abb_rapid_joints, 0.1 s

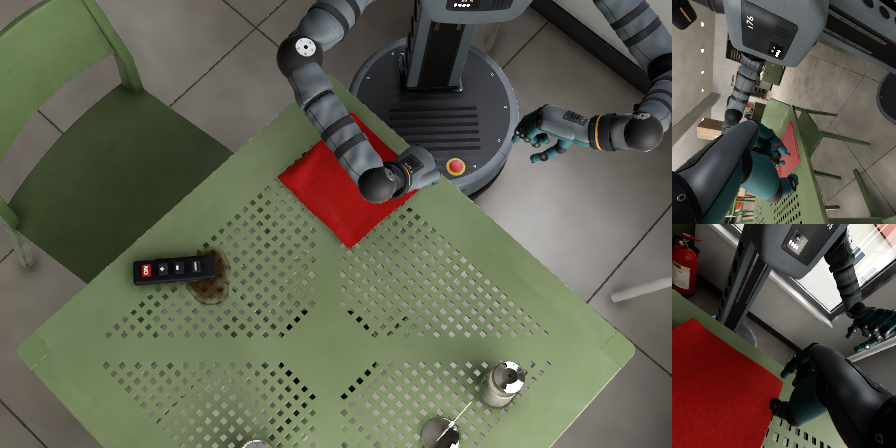R joints 102 39 -108 74 141 -90 -103, 419 -145 795, -3 4 -100, -67 74 5, 20, tips 15 23 124, 15 71 125, 6 44 74, -10 40 66, -21 39 60. L joints 58 40 -35 97 120 -92 -90, 395 68 867, 22 -53 -82, 72 65 -23, 20, tips 15 -23 124, 15 -71 125, 6 -43 74, -10 -40 66, -22 -39 60. Torso joints 538. Camera 1123 -352 2541, -33 4 -94, 4 100 2
T_ROB_R: MoveAbsJ [101.8,38.9,-108.4,74.0,140.9,-89.6,-102.7], vmax, fine, tool0;
T_ROB_R: g_MoveTo 19.6;
T_ROB_R: Set_thumb [14.8,22.6,124.2];
T_ROB_R: Set_index [15.3,70.9,125.2];
T_ROB_R: Set_middle [6.2,43.5,74.4];
T_ROB_R: Set_ring [-9.7,40.0,66.2];
T_ROB_R: Set_little [-21.3,39.2,59.7];
T_ROB_L: MoveAbsJ [57.9,40.2,-34.5,97.2,119.5,-92.0,-89.7], vmax, fine, tool0;
T_ROB_L: g_MoveTo 19.6;
T_ROB_L: Set_thumb [15.2,-22.7,124.0];
T_ROB_L: Set_index [15.2,-71.2,125.3];
T_ROB_L: Set_middle [6.3,-43.3,74.5];
T_ROB_L: Set_ring [-9.8,-40.3,66.5];
T_ROB_L: Set_little [-21.6,-39.0,59.8];
Set_torso [537.6];

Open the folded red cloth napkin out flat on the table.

T_ROB_R: MoveAbsJ [101.8,39.0,-108.4,74.0,140.9,-89.6,-102.6], vmax, fine, tool0;
T_ROB_R: g_MoveTo 19.4;
T_ROB_R: Set_thumb [14.9,22.4,124.2];
T_ROB_R: Set_index [14.5,71.5,125.0];
T_ROB_R: Set_middle [6.2,43.5,74.5];
T_ROB_R: Set_ring [-9.7,40.1,66.8];
T_ROB_R: Set_little [-20.8,39.2,60.2];
T_ROB_L: MoveAbsJ [63.6,36.2,-38.3,93.9,117.8,-100.8,-96.3], vmax, fine, tool0;
T_ROB_L: g_MoveTo 20.4;
T_ROB_L: Set_thumb [15.3,-22.4,124.0];
T_ROB_L: Set_index [14.7,-71.2,125.3];
T_ROB_L: Set_middle [6.1,-42.8,74.1];
T_ROB_L: Set_ring [-9.8,-40.4,66.8];
T_ROB_L: Set_little [-21.8,-39.0,59.5];
